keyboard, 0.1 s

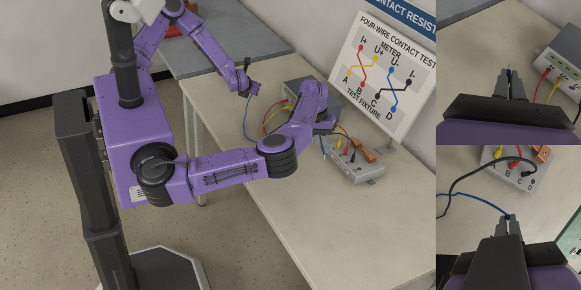R 346 932 1017, 29 95 -13, 83 -32 -46, 10. L 147 975 1413, 40 64 66, 85 1 -52, 10. Base. Camera 1060, 0 67 74, 100 0 0

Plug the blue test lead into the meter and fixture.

R> d11 r1 s2 i3 e2 l1 x9 L> d9 s14 e3 x10
